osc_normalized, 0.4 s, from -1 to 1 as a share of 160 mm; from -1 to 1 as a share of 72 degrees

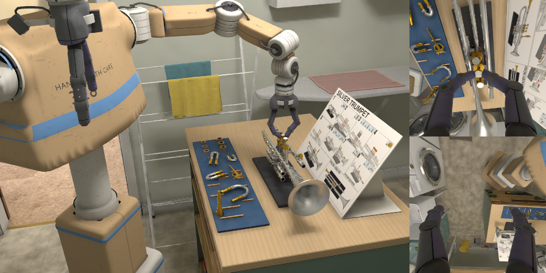R 297 -258 568, 0 0 -100, -57 82 0, 126, tips 0 -74 146, 0 74 147. L 431 470 184, 0 0 -100, 89 46 -1, 10, tips 0 15 145, 0 -11 145. Base. Camera 728 -716 784, -40 80 -44, 91 42 -6

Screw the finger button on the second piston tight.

[0.000, 0.000, 0.000, 0.000, 0.000, 0.000, -1.00, 0.000, 0.000, 0.000, 0.000, 0.000, 0.000, -0.002, 0.001, -0.002, 0.001, -0.004, -0.510, 1.00, 0.000, 0.067, 0.031, 0.000, -0.099, 0.051, 0.000, 0.000, 0.000]
